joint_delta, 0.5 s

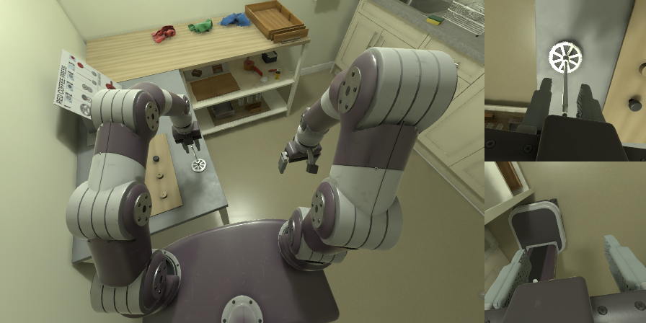R joints 19 -1 27 124 0 30 -19, 310 -274 205, 0 0 -100, 0 -100 0, 94. L joints -14 37 21 77 0 45 -163, 510 80 147, -1 0 -100, -6 100 0, 34. Torso joints 789. Base. Camera 10 -16 800, 51 -11 -85, -22 -98 0

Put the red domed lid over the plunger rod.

R499500500500500500501500 L516474484502496533507534 B500500500
